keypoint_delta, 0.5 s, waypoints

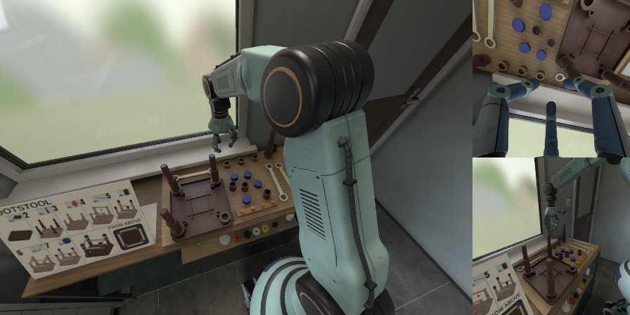R -56 473 488, 1 100 -1, -100 1 -6, 45, tips 0 -30 146, 27 15 146, -27 15 146. Base. Camera 743, 0 75 66, 100 0 0

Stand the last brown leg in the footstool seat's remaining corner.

R655502603496499509507500491t500500500i500500500m500500500 B500500500
